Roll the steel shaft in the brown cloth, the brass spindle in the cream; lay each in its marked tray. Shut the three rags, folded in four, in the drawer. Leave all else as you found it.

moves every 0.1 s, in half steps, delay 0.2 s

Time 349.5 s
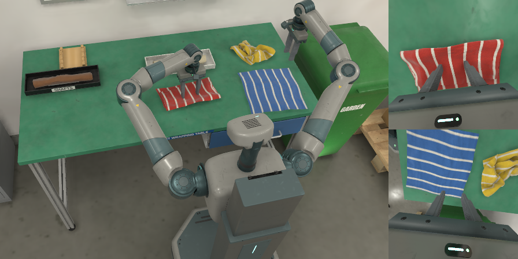C553 R632798593500600500476500597049e671760523 L510834554500600500407500464065e446777499

L499500498
L499504498
L499506498
L499508498
L498508499
L498510499
L498508499
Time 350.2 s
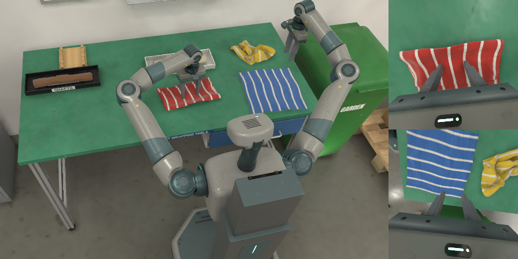C553 R632798593500600500476500597049e671760523 L510835554500600500407500464065e446777499

hold
L497506497500500500494
L495506496
L493506496500500500492
L489506495
L489506495500500500494
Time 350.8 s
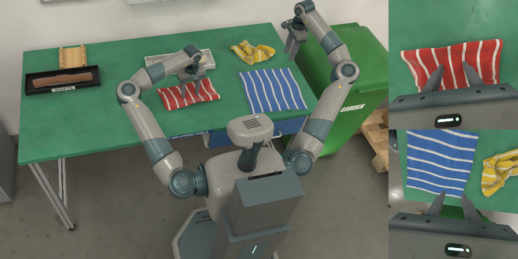C553 R632798593500600500476500597049e671760523 L510835554500600500407500464054e445778499

L487506494
L487506494500500500494
L487506494
L487506494500500500494
L487506494
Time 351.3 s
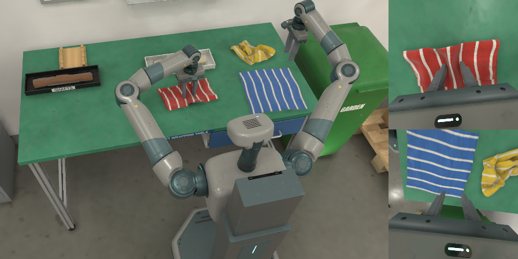C553 R632798593500600500476500597049e671760523 L509835553500600500407500464041e444778498

L487506494500500500494
L487506494
L487506494500500500494
L487506494
L487506494500500500494
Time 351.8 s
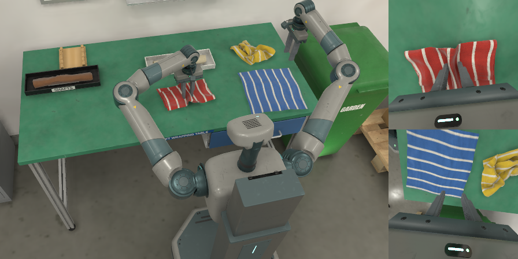C553 R632798593500600500476500597049e671760523 L507835553500600500407500464029e443778497

L487508494
L487506494500500500494
L487506494
L487506494500500500493
L487506494499500502493
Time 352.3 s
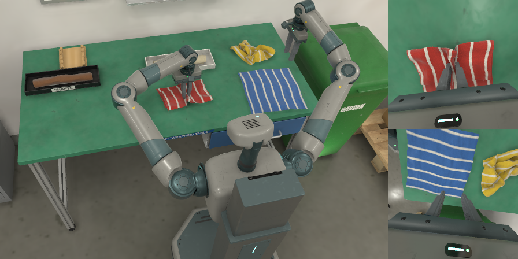C553 R632798593500600500476500597049e671760523 L505835552500600500407500464014e441778496

L487508494499500502494
L489508495499500502494
L489506495500500500495
L491506495500500500495
hold
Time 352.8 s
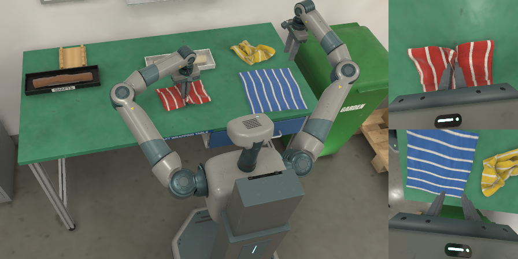C553 R632798593500600500476500597049e671760523 L504835551500600501407500464009e440778495

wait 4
L497502497
L497496497
L497484497
L498470499
L498456499500502500500
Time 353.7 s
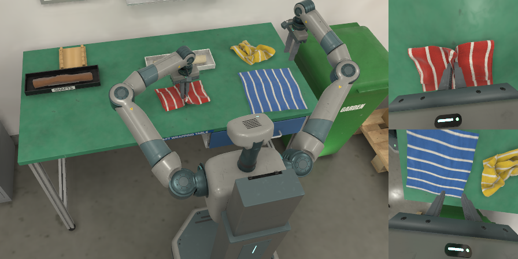C553 R632798593500600500476500597049e671760523 L503835551500600501407500464007e439778495

L501442498
L499438498
L501434498500502500490
L501434498
L501434498500502500500e521464498
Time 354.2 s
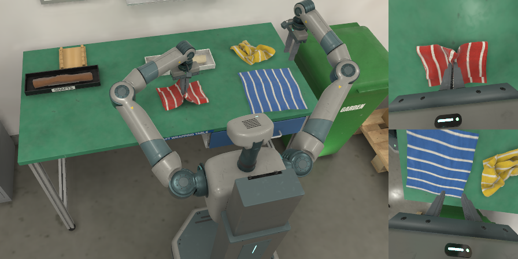C553 R632798593500600500476500597049e671760523 L503827551500600500406500465003e441775494

L499434498500502500500e521454492
L499432498e523444486
L499432498500502500500e524448488
L501434498e524454490
L501442498500502500500e524456490
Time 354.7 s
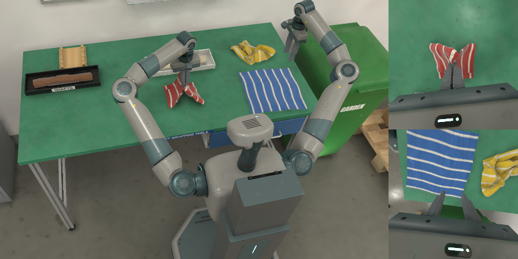C553 R632798593500600500476500597049e671760523 L503814551500600500406500466003e444767493

L501448498e522454488
L499460498e518464489
L499470498
hold
hold
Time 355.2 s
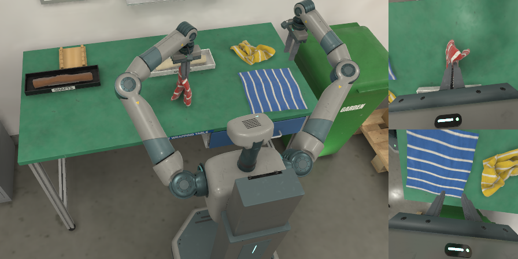C553 R632798593500600500476500597049e671760523 L503803551500600500406500467003e448757490

L499496498
hold
hold
hold
hold
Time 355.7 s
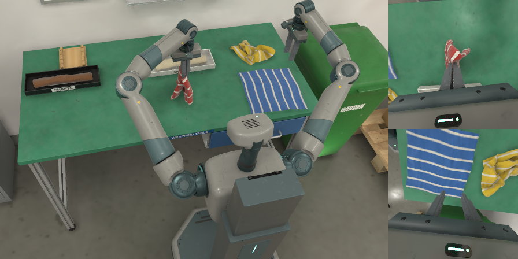C553 R632798593500600500476500597049e671760523 L503801551500600500406500467003e449756489

hold
hold
hold
hold
hold
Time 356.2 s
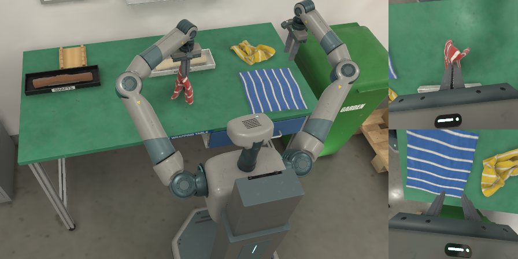C553 R632798593500600500476500597049e671760523 L503801551500600500406500467003e449756489

hold
hold
hold
hold
hold
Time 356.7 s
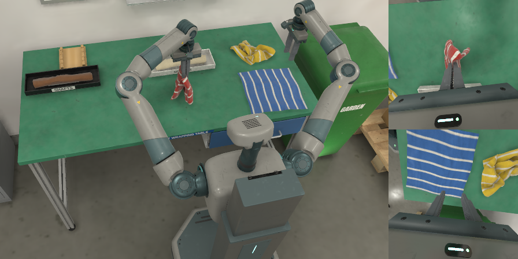C553 R632798593500600500476500597049e671760523 L503801551500600500406500467003e449756489

hold
hold
L493498496499502504500
L485498495498502508500
L473498492496502513500e514482496
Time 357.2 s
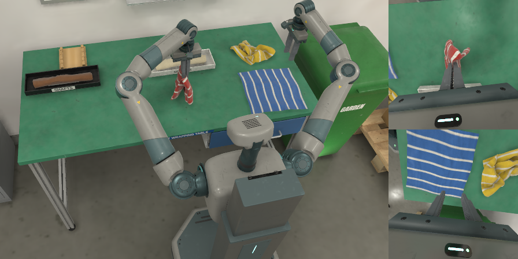C553 R632798593500600500476500597049e671760523 L503801551500600500406500467003e449756489

L460498488496502522500e520468489
L446496484493504529500e528454483
L437496481492504535500e532450482
L430496482489504536500e537448482
L427496481489504538500e541450483
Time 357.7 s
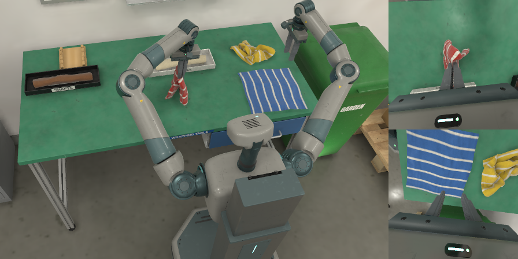C553 R632798593500600500476500597049e671760523 L497801550488599497406488469003e451752488

L426496482489504538500e542452483
L427496481490504541500e544458486
L430498482490504541500e542468493
L434504483490502543500
L444512486490502543500
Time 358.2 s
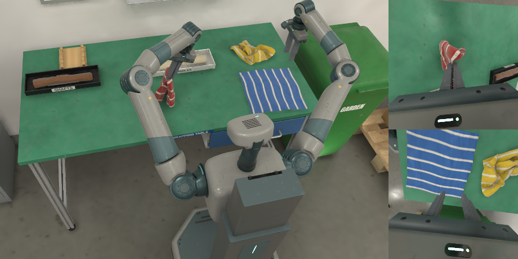C553 R632798593500600500476500597049e671760523 L483801547463592490411462473003e458742484

L454522486490502543500
L471530492491500539500
L489536495492500533500
L506538500495500524500
L522538502495500515500
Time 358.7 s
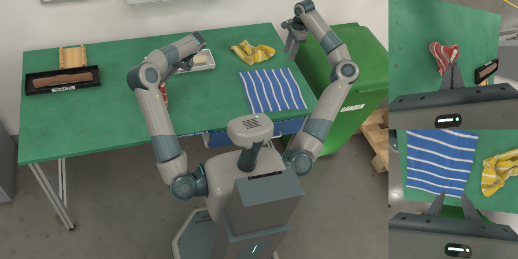C553 R632798593500600500476500597049e671760523 L474805545439578485425438478003e465740485

L532538505
L540540507498500506500
L543540509e542520533
L545540509
L545538509
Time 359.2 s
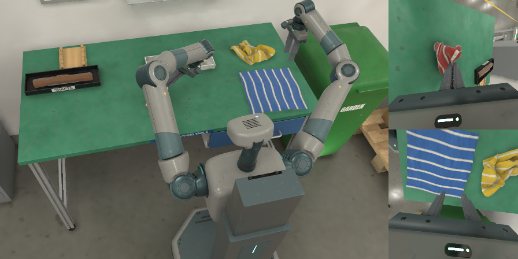C553 R632798593500600500476500597049e671760523 L480813546432571483432430479003e473744493

L547536510
L547536510500500500500
L547536510
L549536510
L549534510
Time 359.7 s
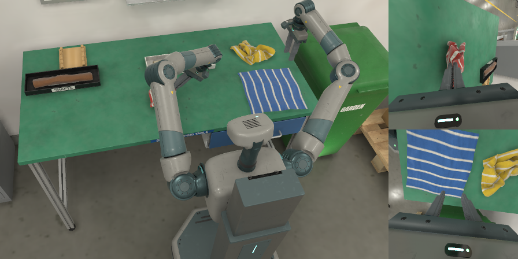C553 R632798593500600500476500597049e671760523 L489821548432571483432429480003e481748499

L549534510
L549530510e548524527
L551530511
L552528509
L550524508
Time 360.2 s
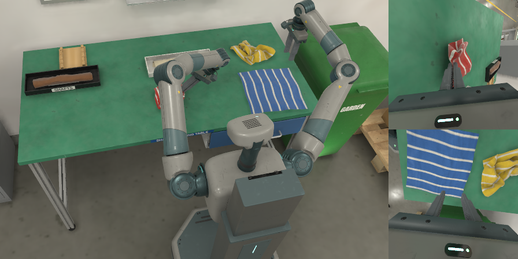C553 R632798593500600500476500597049e671760523 L498827551432571483432429480003e487752503

L541520508
L532516505
L522512504
hold
hold
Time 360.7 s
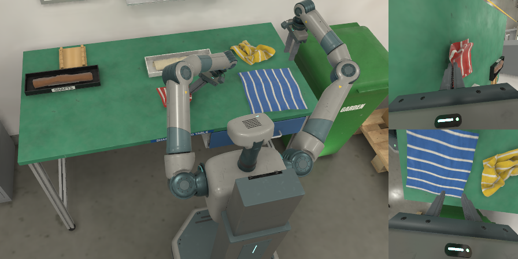C553 R632798593500600500476500597049e671760523 L507832553432571483432429480003e495756507

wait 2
L499498498
L499496498500500500510
L497494497500500500505
L495494496500500500507
L493492496
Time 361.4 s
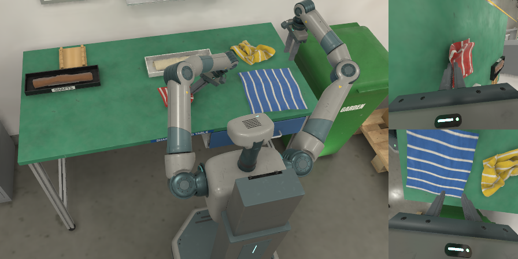C553 R632798593500600500476500597049e671760523 L508832553432571483432429480013e497757507

L493492496500500500508
L493492496
L495490496
L501486498
L507482498
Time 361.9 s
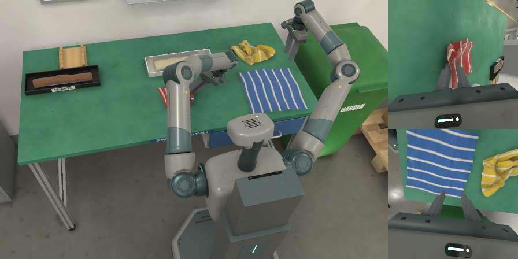C553 R632798593500600500476500597049e671760523 L507831553431571483432429480018e496756507

L515478500
L520474502
L524472503
L526472503
L526472503
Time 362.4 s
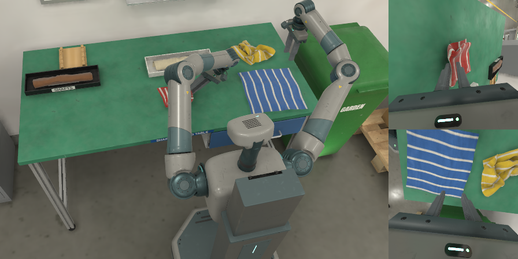C553 R632798593500600500476500597049e671760523 L509827553432571483432429480018e497755507

L526470505502500499503
L527468506504498493500
L532464505508494486504e511486491
L536460506514492475500e496480486
L538456507518488468503e482474482
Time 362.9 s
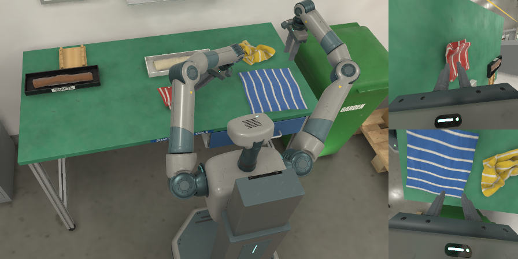C553 R632798593500600500476500597049e671760523 L514822555433572483431431479025e502754506

L540454507519486464500e474476482
L540454507519486462500
L533460508516488467500
L526470505512492474500
L514482502
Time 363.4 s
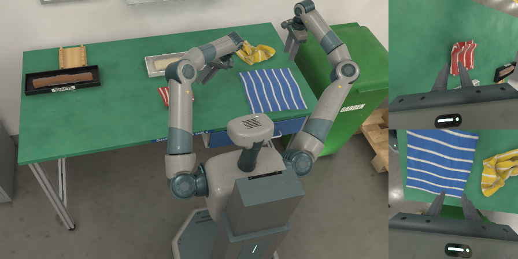C553 R632798593500600500476500597049e671760523 L522814557451586487421450466028e498749502

L506490500504498493500
hold
hold
hold
hold
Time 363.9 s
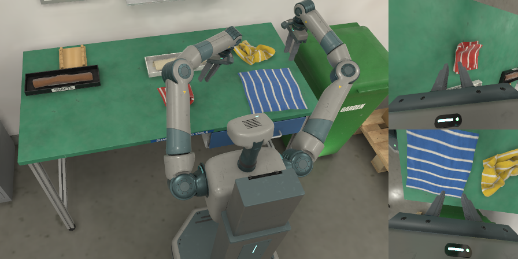C553 R632798593500600500476500597049e671760523 L525811557459591490418458462028e495747501

hold
R497498497 B500499500
R493498496 B500497500
R489498495 B500496500
R485498494 B500494500
R481496492 B500493500
R478496491 B500491500
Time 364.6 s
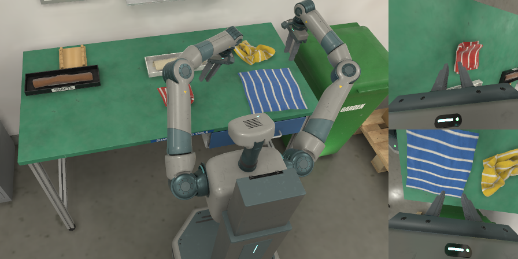C553 R632799593500600500476500597049e672760523 L526811558459591490418458462028e496747501

R475498493 B500491500
R471498492 B500489500
R469498491 B500488500
R466496488 B500487500
R464498487 B500486500
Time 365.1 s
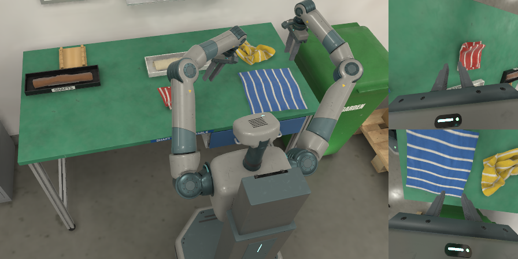C553 R632798593500600500476500597049e675760525 L530811559459591490418458462028e500747502

R460496486 B500485500
R460498488 B500485500
R458498488 B500484500
R456498487e475488507 B500483500
R454496486 B500483501
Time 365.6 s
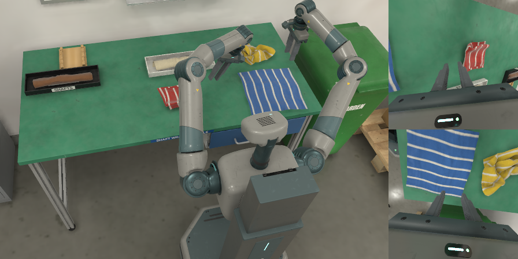C553 R633798593500600500476500597049e679759527 L538811561459591490418458462028e507747504

R454496486 B500483501
R452496486 B500482500
R452498486 B500482500
R454498486 B500482500
R452498486 B500482500
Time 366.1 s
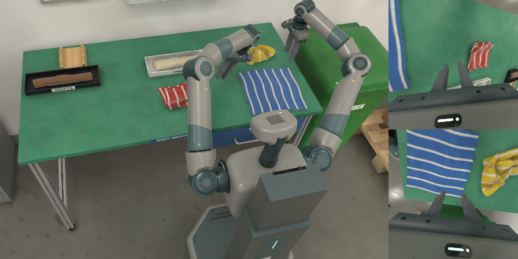C553 R632798593500600501476500597049e684756530 L546811563459591490418458461028e516747506

R452496486 B500483500
R454498486 B500483500
R454498486 B500484500
R458498488 B500484500
R460498486 B500485500
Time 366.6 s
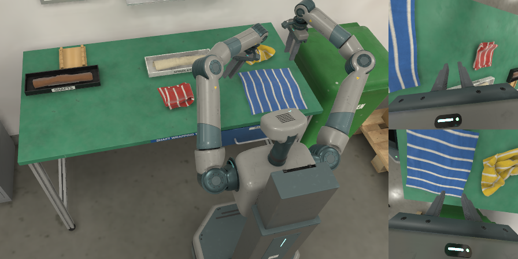C553 R632798593500600500475500597049e689755534 L556811565459591490418458461028e526747508

R460498486 B500486500
R464498487 B500487501
R465498490 B500488500
R467496490 B500489500
R472496490 B500490500
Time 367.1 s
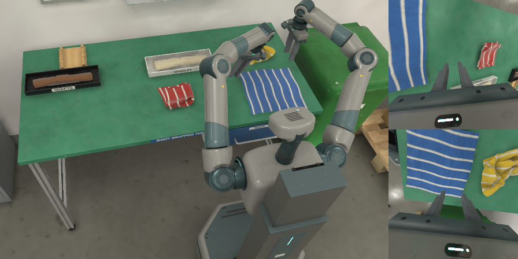C553 R632798593500600500475500597049e692754537 L562811567459591490418458461028e532747509

R474496490 B500491500
R478498491 B500492500
R481498492 B500494500
R485498495 B500495500
R489498495
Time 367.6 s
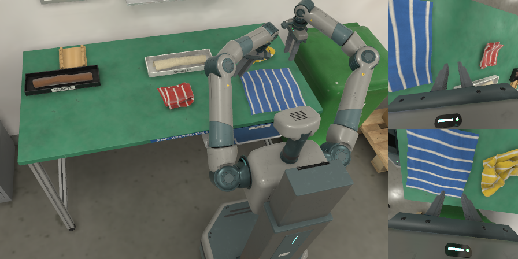C553 R632798593500600500475500597049e693754539 L567811568459591490418458461028e537747511

R493498496e491496502 B500498500
R495498496
hold
hold
hold
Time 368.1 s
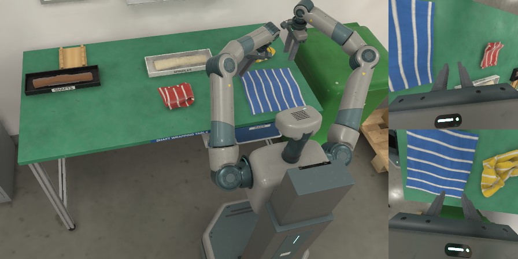C553 R631798593500600500475500597049e694753539 L568811568459591490418458461028e538747511

R499500496500500500503 L501498496502496499504
R502502492500500500507 L504498495502492499510
R506504487 L508498494506482495500
R507508483500502500506 L512500493508474494508
R510510480 L517502492510464493500
R511514476500502500507 L522502490511458491509
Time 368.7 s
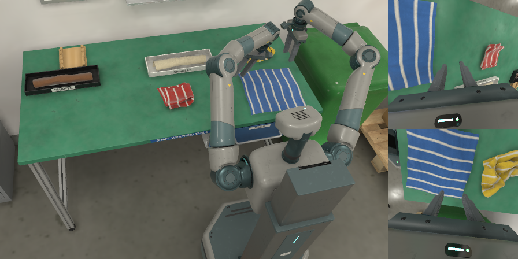C553 R632799592500600500475500597063e695753539 L569811568460591489419460456046e538746511

R514516473500502500500 L524502490514454489500
R514516473500502500506 L526500489514452489509
R515516471500502500500 L526500489514452487500
R514516473500502500507 L526502489514452487508e493492494
R514516473500502500500 L526502491514452487500e494490492
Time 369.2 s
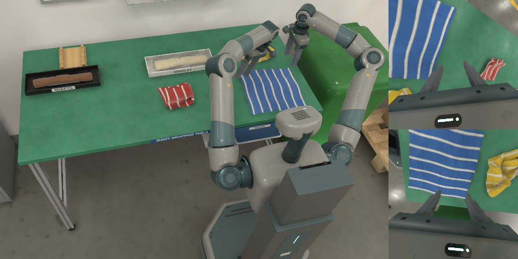C553 R634802588500600501477499597075e700754537 L573811567468594487431468435064e538746511

R514516473500504500507 L526502491514452489509e495488490
R515516471 L526502491514452489500e493490490
R515518471500502500506 L526500491514452489508e491488489
R514518473500502500500 L526500491514450487500e489488488
R514516473498502499507 L526500491514450487509e487486486
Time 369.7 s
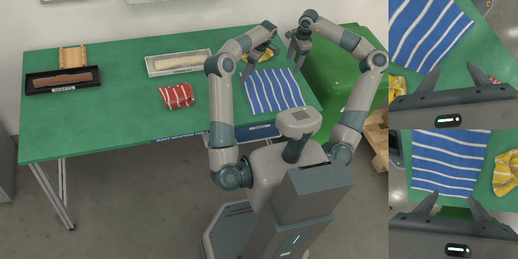C553 R637805584500600501478499598089e705756536 L578812565480597487455479413081e536743508

R514516473 L525502493514450487500e487486486
R514516473498504499506 L525500493514452487508e490482485
R515516471 L527500493514452487500
R514516473500504500505 L525500493514454489506
R512514474 L523500494514456489500
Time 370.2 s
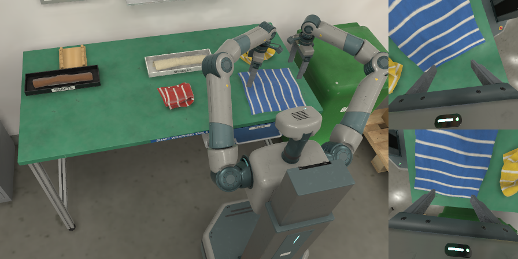C553 R640810578500600500480500598108e712757533 L584813564492599492488491401106e533739504

R511514478 L518500495511462491500
R508510481 L514500496509470492500
R506506487 L509498496506478493500
R503502490
L503498497502494499503
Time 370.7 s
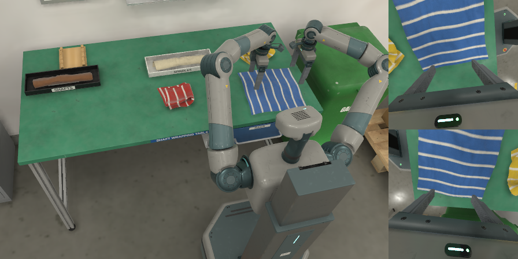C553 R643812574500600500482500598113e715759532 L588813563499600499513499401112e532736501

hold
R499498498
hold
hold
hold
